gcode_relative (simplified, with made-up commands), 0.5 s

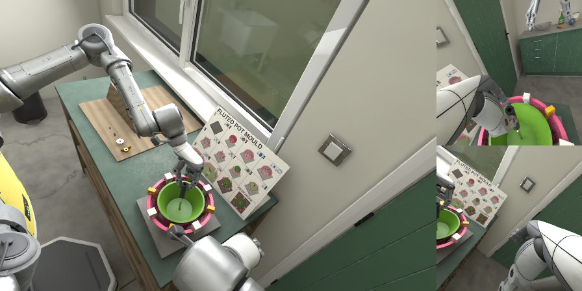R 449 -463 333, 0 0 -100, 100 0 0, 104, tips 9 -10 133, 25 112 135, 6 113 135, -11 113 131. L 535 -180 212, -27 -21 -94, -58 82 -1, 3, tips 17 -38 133, 17 -66 134, 7 -48 68, -11 -47 60. Base. Camera 237 -513 867, 55 46 -70, 77 -60 22

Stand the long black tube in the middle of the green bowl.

T2 G91 G1 X0.5 Y-0.2 Z-12.2 A-0.8 B-0.1 C0.0 S0.0
T2 M100 (thumb) -1.2 0.5 0.8
